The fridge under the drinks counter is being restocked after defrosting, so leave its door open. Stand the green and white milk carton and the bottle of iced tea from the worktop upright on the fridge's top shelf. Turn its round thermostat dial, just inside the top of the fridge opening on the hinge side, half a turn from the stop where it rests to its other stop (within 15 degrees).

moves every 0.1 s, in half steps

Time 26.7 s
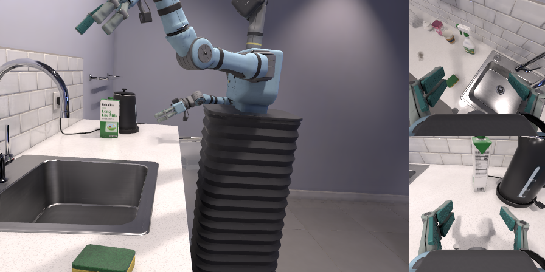C512 R442558631414548485482499598094e542536672 L437481416452576455435504576120e493485464

R399460498498494507500
R396466497
R402474495498496505500
R412486493498496505500
R418496493498496505500
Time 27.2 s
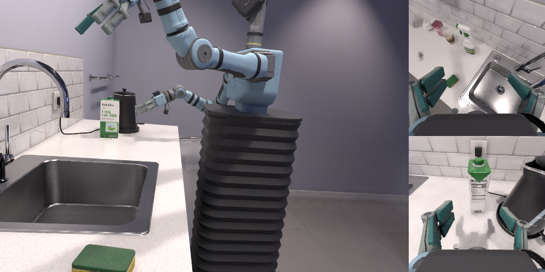C512 R417551630413545480477500597094e521545660 L437481416452576455435504576120e493485464

R431504492499498503500
R448508492
R473506496
R490502497
hold
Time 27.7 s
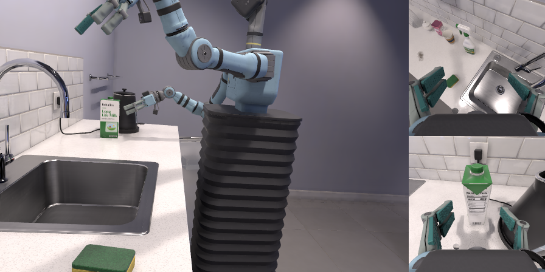C512 R405552628413544479476500597094e511548651 L436481416452576455435504576120e493485464

hold
R474514495
R448526488500498500500
R435534482
R437532481
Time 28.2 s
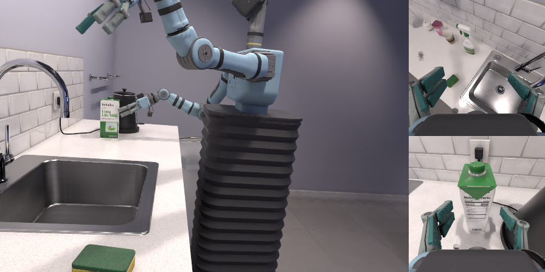C512 R397556626413544478475500597094e505548644 L437481416452576455435504576120e493485464

R447528484
R456524487
R467520491
R474514495
R486508497
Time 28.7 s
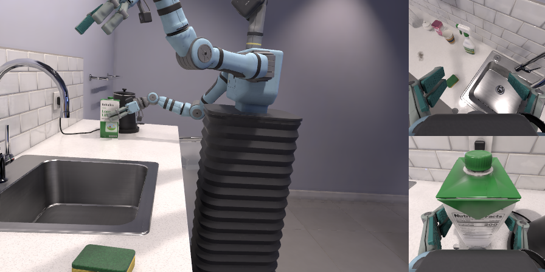C512 R386562623413544478475500597094e495545636 L437481416452576455435504576120e493485464

hold
R502500499500500500500
R502500499500500500460
R500500500500500500460
R500500500500500500460
